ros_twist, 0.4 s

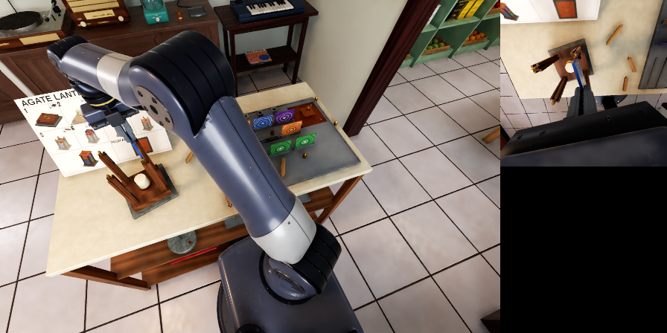R 505 317 283, -5 -1 -100, 25 -97 0, 4. Base. Camera 8 132 757, 52 -18 -84, -33 -94 0

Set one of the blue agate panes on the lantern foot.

twist: {linear: {x: -0.011, y: -0.003, z: -0.069}, angular: {x: 0.03, y: -0.13, z: 0.00}}
gripper: {position: 0.000}
cmd_vel: {linear: {x: 0.000, y: 0.000}, angular: {z: 0.000}}
